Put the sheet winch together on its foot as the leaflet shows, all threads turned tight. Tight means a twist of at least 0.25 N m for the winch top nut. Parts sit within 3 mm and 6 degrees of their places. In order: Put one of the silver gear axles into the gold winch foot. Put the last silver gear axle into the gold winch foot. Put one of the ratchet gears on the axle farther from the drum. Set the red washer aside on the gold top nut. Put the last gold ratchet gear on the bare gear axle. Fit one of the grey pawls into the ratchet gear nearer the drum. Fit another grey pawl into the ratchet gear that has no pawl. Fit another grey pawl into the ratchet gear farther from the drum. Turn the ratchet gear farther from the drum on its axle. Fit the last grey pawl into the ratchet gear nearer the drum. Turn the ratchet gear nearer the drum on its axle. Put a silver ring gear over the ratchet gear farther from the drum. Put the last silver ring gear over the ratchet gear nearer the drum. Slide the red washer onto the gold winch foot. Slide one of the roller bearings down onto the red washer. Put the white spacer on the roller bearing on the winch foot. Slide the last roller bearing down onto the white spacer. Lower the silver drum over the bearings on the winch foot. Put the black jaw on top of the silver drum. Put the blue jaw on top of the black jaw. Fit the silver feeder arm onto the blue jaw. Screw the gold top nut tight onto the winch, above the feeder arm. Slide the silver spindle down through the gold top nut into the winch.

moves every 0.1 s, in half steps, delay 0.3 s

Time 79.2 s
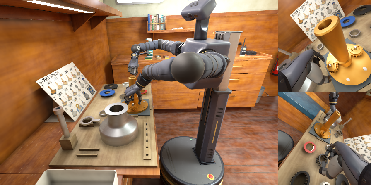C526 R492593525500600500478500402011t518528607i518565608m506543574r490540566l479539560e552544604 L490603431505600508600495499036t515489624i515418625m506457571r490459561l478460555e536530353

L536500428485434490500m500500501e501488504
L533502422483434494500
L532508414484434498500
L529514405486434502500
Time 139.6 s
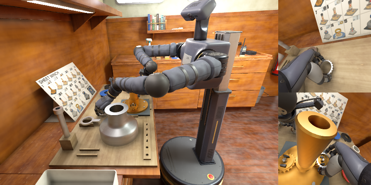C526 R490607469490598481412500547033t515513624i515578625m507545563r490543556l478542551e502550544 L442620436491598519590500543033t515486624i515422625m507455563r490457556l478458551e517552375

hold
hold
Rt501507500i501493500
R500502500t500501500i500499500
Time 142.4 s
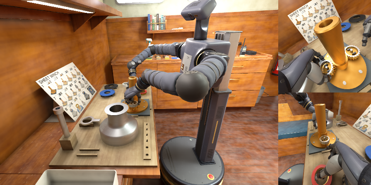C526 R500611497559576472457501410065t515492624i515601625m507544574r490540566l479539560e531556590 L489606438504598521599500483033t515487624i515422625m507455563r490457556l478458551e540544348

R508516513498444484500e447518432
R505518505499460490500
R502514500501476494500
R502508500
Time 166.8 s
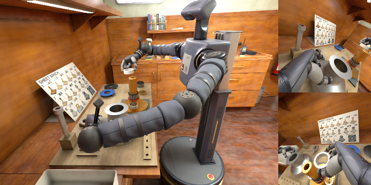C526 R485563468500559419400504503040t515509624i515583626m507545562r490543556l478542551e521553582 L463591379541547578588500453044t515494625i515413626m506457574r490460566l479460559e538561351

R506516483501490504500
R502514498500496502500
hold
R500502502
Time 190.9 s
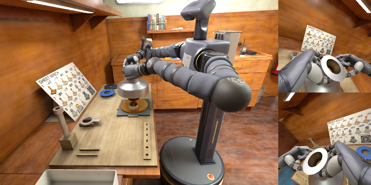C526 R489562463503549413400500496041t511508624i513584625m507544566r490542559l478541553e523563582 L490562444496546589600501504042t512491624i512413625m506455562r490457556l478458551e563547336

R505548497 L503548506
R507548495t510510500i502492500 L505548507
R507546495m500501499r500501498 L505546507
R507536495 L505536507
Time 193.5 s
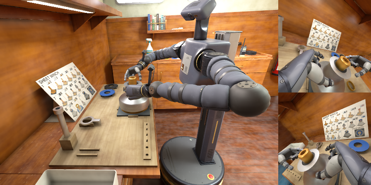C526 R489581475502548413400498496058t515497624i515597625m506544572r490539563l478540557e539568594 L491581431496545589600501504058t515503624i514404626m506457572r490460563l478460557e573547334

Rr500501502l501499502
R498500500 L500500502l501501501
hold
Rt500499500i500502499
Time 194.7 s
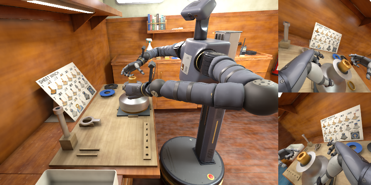C526 R489576483503548413400499496096t515468611i520624611m504609616r487593617l473572605e545561599 L491576424496545589600501504058t515503624i515403626m506456574r490460566l479461559e580547333

Rl501504495 Lm500500501
Lt500502500i502498500m499499510
Lt500505499i505494499m499490530
Lt500507499i507492499m499462546
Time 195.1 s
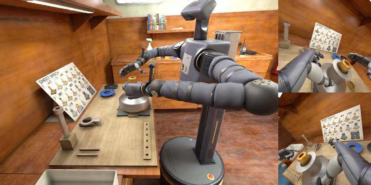C526 R489576483503548413400499496096t515463607i521630607m504630608r487628607l470622587e545561599 L491576424496545589600501504058t515503624i515403626m506456574r490460566l479461559e580547333

Lt500507499i507493499m501447540
Lm501454519
Rl500501499 Lm501473503
Lm501486499
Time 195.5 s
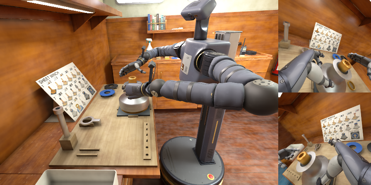C526 R489576483503548413400499496096t515463607i521630607m504631608r487631605l469624584e545561599 L491576424496545589600501504078t515509624i521396625m505436615r490460566l479461559e580547333

Lm500492500
hold
hold
hold
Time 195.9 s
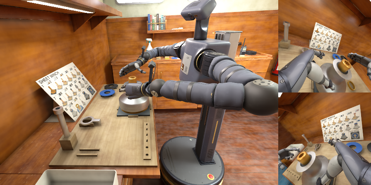C526 R489576483503548413400499496096t515463607i521630607m504631608r487631605l469625583e545561599 L491576424496545589600501504096t515512623i524396625m506396625r490460566l479461559e580547333

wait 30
R486508514506500499500t500503502i500499500m500499500r500496504l501497504 L480508497492508501500t500495501i500501500m500501500
R469518534516500500500i500497502m500498501 L458516494482516500500t500496501i500502501m500504500
R446530557528502502500t500503502i500496503m500497503r500497503 L428526492472526500500
R431540573536502501500i500499501m500500501r500498501 L409534489463534503500
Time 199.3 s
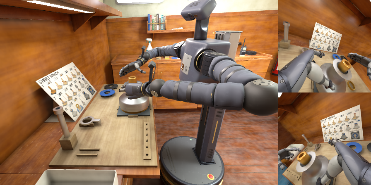C526 R488577484503550413400499496096t515464607i521629607m504630608r487630605l469625584e545561599 L490577424498547588600502502096t515511623i524396625m506394625r490460566l479461559e578547333

R424544582540502502500t500506504i500498502m500498501r500499500 L396538490458540508500
R422546584540500502500t500500501i500501500m500499501e496492501 L394540489456542512500e375496553
R424546582540500502500t500503503i500497502m500497502e481484491 L392542489456540514500e380494564
R424548582542502502500t500499500i500499501e479488491 L392542489455540518500e387502573
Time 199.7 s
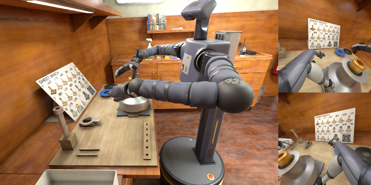C526 R474585499501569428400499497096t515467609i521626610m504629610r487626608l470622587e545556600 L473584421515568572597501478096t515508624i524398625m506398625r490460566l479461559e557547339

R424546582542502504500t500502501i500498501m500499500e476496487 L394546489457542522500e394506582
R424548580542500504500t500499499i500501500m500500501 L399546488458542526500
R424550580544502502500 L403546489459540531500
R425550578544502502500 L407546489463540533500
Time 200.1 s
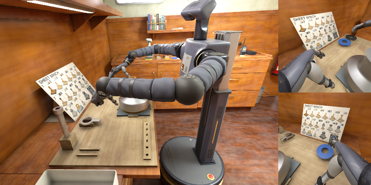C526 R458596517500587451400499497096t515469611i521625611m504626612r487626608l470622587e541554598 L450594418524588541585501448096t515508624i524398625m506398625r490460566l479461559e532547355

R429548573544502504500 L421544489467538532500
R439548562542502504500t500499500 L439540489472534530500
R460544541534502503500 L465536491481524524500
R481536518524500501500 L484528496488516514500
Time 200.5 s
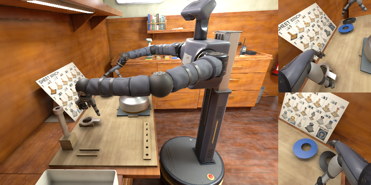C526 R442607536499598481400499497096t515468611i521626611m504626613r487626608l470622587e533555592 L431604415511599511566501425096t515508624i524398625m506398625r490460566l479461559e516551375

R494520503514500502500 L496516497
hold
R502502500
L500498498500500500500
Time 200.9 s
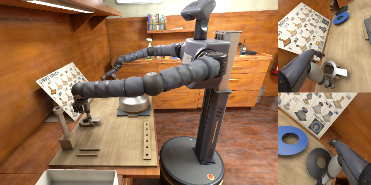C526 R436615542498600500400498498096t515468611i521626611m504626613r487626608l470622587e528557588 L425610414500600500555500416096t515508624i524398625m506398625r490460566l479461559e513554382

hold
L500500500
hold
hold
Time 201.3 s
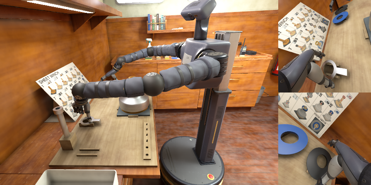C526 R436615542498600500400498498096t515468611i521626611m504626613r487626608l470622587e528557588 L425610414500600500555500416096t515508624i524398625m506398625r490460566l479461559e513554382

R500510500t500504503i500494504m500495504r500497503l501496504e500498500
R500518502t500506504i500494505m500494505r500496504l501495505e500498500
R498520502i500494504m500494504r500496504
R498518500i501495504m500494504r500495504l501497503
R500514500498500502500i501494504m500494504r500494504l501497503
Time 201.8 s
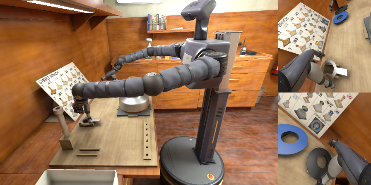C526 R436617542498600500400498498096t515469612i521623613m504624615r487625610l471620589e528557588 L425610414500600500555500416096t515508624i524398625m506398625r490460566l479461559e513554382

R500510500t500501500m500494503r500494504l500496503
Rt500502501i500494503m500494503r500494504l500496504
Rt500504502i500495503m500495503r500495503l500496504
R500500500t500504503i500496503m500496503r500494503l500496503
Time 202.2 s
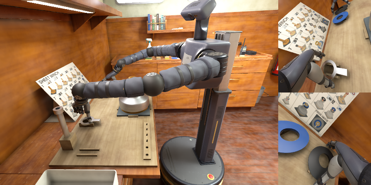C526 R436620542497600499400497498096t515474615i521616618m504616620r487618615l472615594e528558588 L425610414500600500555500416096t515508624i524398625m506398625r490460566l479461559e513554382

Rt500504503i500496503m500496503r500494503l500496503
Rt500504503i500494503m500495502r500495503l500493505
Rt500499500i500493503m500499500r500496502l500494504
Rt500505501i500495501m500498500r500494501
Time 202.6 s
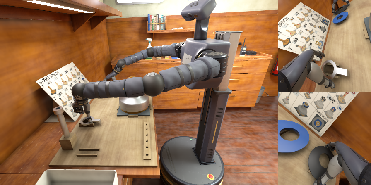C526 R436621542497600499400497498096t515478617i521611622m504611623r488611619l472608599e528559588 L425610414500600500555500416096t515508624i524398625m506398625r490460566l479461559e513554382

Rt500512503i499494502m500497500l500499501
Rt500518505i499492502m500495501r500497500
Ri499491503m500494501r500497501
R500498500t498514504r500496501
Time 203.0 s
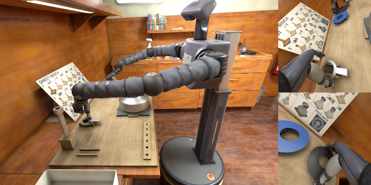C526 R436621542497600499400497498096t515478618i521608623m504609624r488604622l472602604e528558588 L425610414500600500555500416096t515508624i524398625m506398625r490460566l479461559e513554382

R500482498i500490503
R505460491t497513503
R521436465498502500500
R539424437498502498500
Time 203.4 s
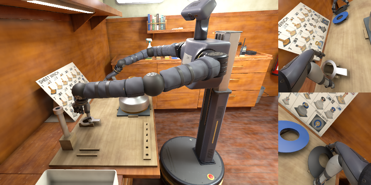C526 R436620542497600499400497498096t516481620i521609623m504610624r487605621l472601604e528558588 L425610414500600500555500416096t515508624i524398625m506398625r490460566l479461559e513554382

R548424418498502498500
R553430408496502497500e484472488
R553434406t496513502m501493501r501496501
R555434409496502497500
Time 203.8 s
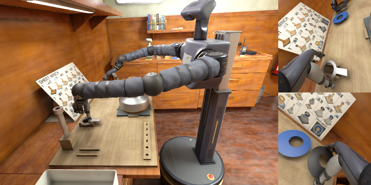C526 R441607533498600498400498499096t516481620i521609623m504610624r487605621l472601604e527554588 L425610414500600500555500416096t515508624i524398625m506398625r490460566l479461559e513554382

R555436407497502495500
R555438407
R556440405498500498500e460466450
R556440405496500497500e461460446
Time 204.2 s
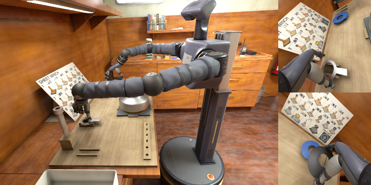C526 R453593513499600495400499501096t515481620i522609623m504610624r488605621l472601604e522549583 L425610414500600500555500416096t515508624i524398625m506398625r490460566l479461559e513554382

R555440407496502497500t497511502m501492501r501495501
R558440405
R558444403
R558450401500502498500
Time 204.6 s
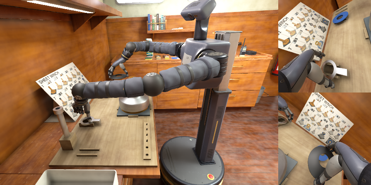C526 R465580493501600493400501501096t515481620i522609623m504610624r488605621l472601604e513541571 L425610414500600500555500416096t515508624i524398625m506398625r490460566l479461559e513554382

R559460397502502500500e469456401
R561470397504502503500
R555484407506502503500e488450397
R547496422508502503500e502436409
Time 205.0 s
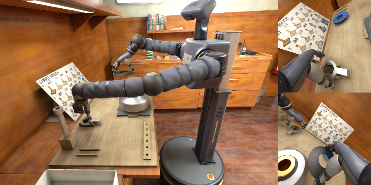C526 R477569472501600493400501503096t515481619i522608623m504609624r488605621l472601604e505533552 L425610414500600500555500416096t515508624i524398625m506398625r490460566l479461559e513554382

R531508450507502505500e507450438
R515516478e506474469
R503514494502500500500e503488490
Re500496498
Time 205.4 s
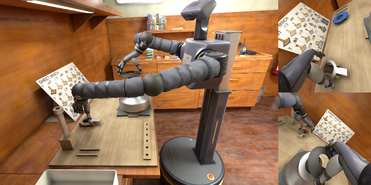C526 R488566453498600498400498505096t515481619i522608623m505609624r488605621l472601604e504522533 L425610414500600500555500416096t515508624i524398625m506398625r490460566l479461559e513554382

hold
hold
hold
Rt498511503i499491503r500494502
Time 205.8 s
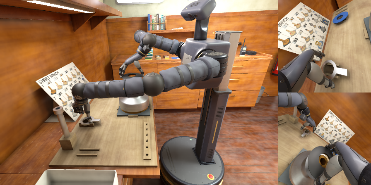C526 R489568452498600500400498505096t515481619i522608623m505609624r488605621l472601604e505520531 L425610414500600500555500416096t515508624i524398625m506398625r490460566l479461559e513554382

hold
hold
Rr500496501
hold
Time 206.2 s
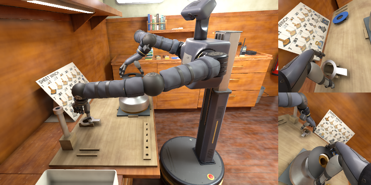C526 R489568452498600500400498505096t515481619i522608623m505609624r488605622l472601604e505520531 L425610414500600500555500416096t515508624i524398625m506398625r490460566l479461559e513554382

hold
R502502502496500501500
R503504505492500501500
hold
R500502502
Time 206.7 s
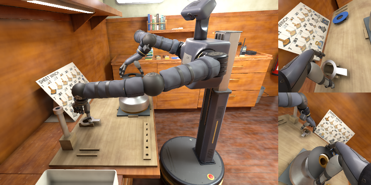C526 R489568452498600500400498505096t515480620i522608623m504609624r488604622l472601604e504521532 L425610414500600500555500416096t515508624i524398625m506398625r490460566l479461559e513554382

R500506500t498510502
R500508500
R502512500
R502516500
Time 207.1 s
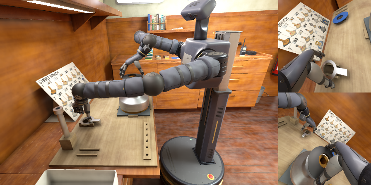C526 R489569452497600496400497505096t515480620i522608623m504609624r488604622l472601604e504522533 L425610414500600500555500416096t515508624i524398625m506398625r490460566l479461559e513554382

R500522500
R500526500
R500528500
R500528500
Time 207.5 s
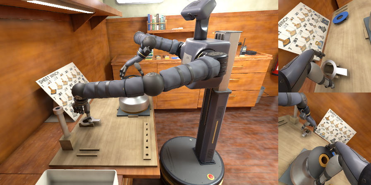C526 R489572452497600496400497505096t515480619i522608623m504609624r488604622l472601604e504524533 L425610414500600500555500416096t515508624i524398625m506398625r490460566l479461559e513554382

R502522500
R502512500i499492502r501496501
hold
hold
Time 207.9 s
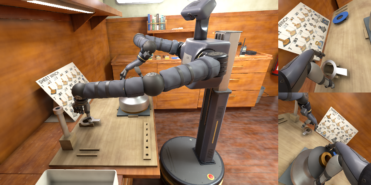C526 R489579452497600496400498505096t515480619i522608623m504609624r488604622l472601604e503527533 L425610414500600500555500416096t515508624i524398625m506398625r490460566l479461559e513554382

hold
Rt499505501i499496501m500496501r500498501l500501500
R500496500t499500500i500501500m500500501r499500500
Rt500499499i500502499m500502499r500502500
R502496500t500498498i500504498m500503498r500503499l500502499
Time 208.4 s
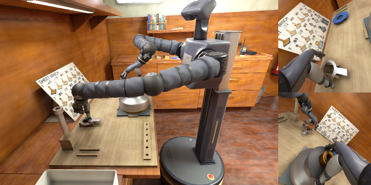C526 R489580452497600496400497505096t515480619i522608623m504609624r488605622l472601604e503527533 L425610414500600500555500416096t515508624i524398625m506398625r490460566l479461559e513554382

R502496500t500497498i500505498m500504497r501504498l500503498
R500494502t499495497i500512493m500508494r500512493l501507495
R490488515501498496500t498489492i500518487m500513490r500514490l499516488
R476482531499494490500t499493495i500513490
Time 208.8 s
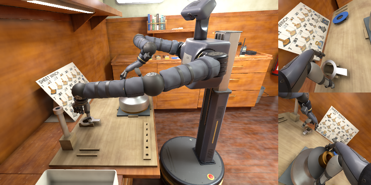C526 R489579452497600496400497505096t515477617i521609623m504612622r488608621l472603603e503527533 L425610414500600500555500416096t515508624i524398625m506398625r490460566l479461559e513554382

R453488560500492488500t501496496i500505494m500508494r500508494
R432500585500492488500i500502497m500503498r500506496e516514591
R420518594501494492500r500505497l499504496e519522594
R417534589500496498500l499504496e519530579
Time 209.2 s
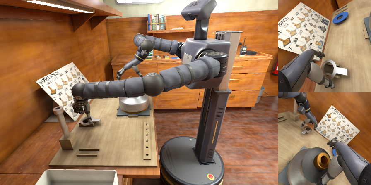C526 R484576459503600496400503501096t514468611i521625612m504625613r488622611l472617593e504528542 L425610414500600500555500416096t515508624i524398625m506398625r490460566l479461559e513554382

R416548581502498502500l499504496e517536565
R417556575501498504500e517540555
R419562572501500506500e514538542
R419564572501500506500
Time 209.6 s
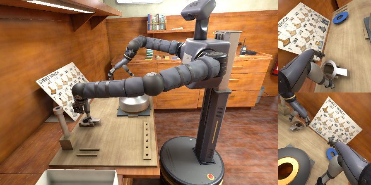C526 R467582478506600497400506498096t515468611i521625611m504626612r488626608l470621588e508534559 L425610414500600500555500416096t515508624i524398625m506398625r490460566l479461559e513554382

R420566570501500508500
R420568568501500508500
R427568563503502508500
R436564554
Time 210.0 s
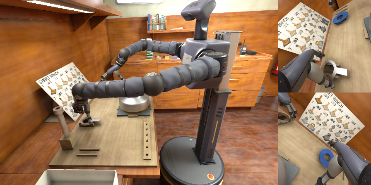C526 R451594492503600498400503497096t515468611i521625611m504626612r488626608l470622587e510540566 L425610414500600500555500416096t515508624i524398625m506398625r490460566l479461559e513554382

R457556534501500506500e500522500
R480546515 Le500494500
R494526503
hold
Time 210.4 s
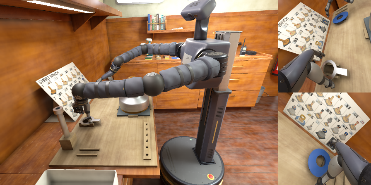C526 R436610505498600500400498497096t515468611i521626611m504626612r488626608l470622587e511549569 L425610414500600500555500416096t515508624i524398625m506398625r490460566l479461559e513555382

hold
hold
hold
hold
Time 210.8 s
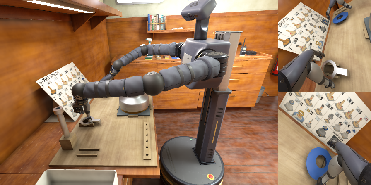C526 R435614506497600500400497497096t515468611i521626611m504626612r488626608l470622587e511550568 L425610414500600500555500416096t515508624i524398625m506398625r490460566l479461559e513554382

hold
hold
R500498498
hold
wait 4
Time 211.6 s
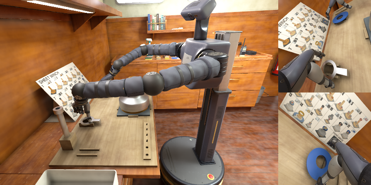C526 R435613505497600500400497497096t515468611i521626611m504626612r488626608l470622587e511550568 L425610414500600500555500416096t515508624i524398625m506398625r490460566l479461559e513554382

hold
R500510502t500504503i500495504m500495504r500495504l501495505 L500508500t500493500i500504500m500505500
R500518502 L498516500500498502500
R500522502502502500500t500504503i500495504m500495504r500495504 L498520502t500494500i500504500m500505500
R500518502i500495504m500495504r500495504l501497503 L500516500500498500500t500494500i500504500m500505500
R502514500500500500500t500502501i500495503m500495503r500495504l501497503 L500512500t500493500i500504500m500505500
R500510500t500502501i500495504m500495504r500494504l501496504 L500510500t500493500i500504500m500505500
Rt500503502i500495503m500495503r500494504l500495504 Lt500494500i500503500m500505500
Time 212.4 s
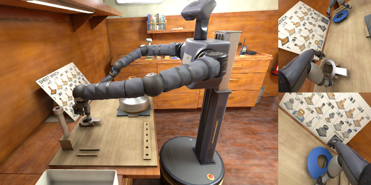C526 R434617506497600500400497498096t515472614i521620615m504621616r488621613l471617592e511552568 L425614414499600500556500417083t515501624i524403626m506403625r490460566l479461559e513556382

Rt500504503i500495503m500495503r500494503l500495504 Lt500500501i500504500m500505500
Rt500504503i500494504m500494503r500494503l500496503 Lt500501500m500505500
Rt500504503i500495503m500495503r500494503l500496503 Li500504500m501500500
Rt500504502i500493503m500495502l500496503 Lt500501500i500504500
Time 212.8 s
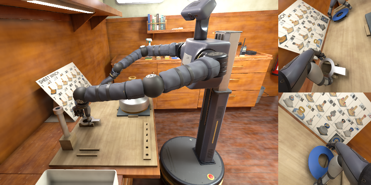C526 R434619506497600500400497498096t515475616i521614619m504614621r488614618l472612597e511553568 L425615414500600500556500417071t515495624i524408626m506409625r490460566l479461559e513556383

Rt500500499i500497502m499500500r500495502l500494504 Lm500499500
Rt500506502i500495502m500499500 Lt500493501i500501500m500503500
Rt500513504i500492503m500498500 Lt501478499i499507500m499510499r500500498l500500498
Rt500517505i499490503m500495500 Lt502466496i499514500m500516498r500500497
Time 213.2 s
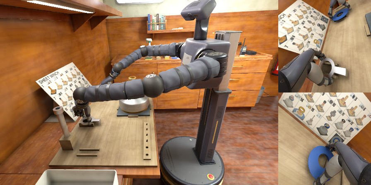C526 R434618506497600500400497498096t515478618i521609623m504609624r488607621l472607601e511553568 L425615414500600500556500417071t515497624i524412626m507410625r490460566l479461559e513556383

Rt499514504i499488504m500495501r500497501 Lt502464494i499518499m500517497l501500497
R500498500t498511502i499486504m500493501 Lt502465494i499520499m500519497r500500497
R502480498 Lr500500497l501499497
R507456495t497510502
